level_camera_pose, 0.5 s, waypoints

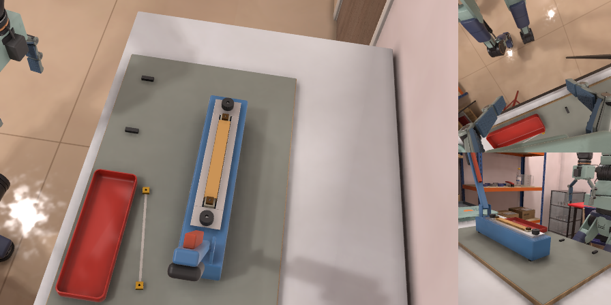R -357 824 692, 0 100 0, 32 0 95, 138. Base. Camera 988, 6 82 57, 100 -7 0
R411706423500600500532500595138 B500500500

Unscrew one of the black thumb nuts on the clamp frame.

B523504511
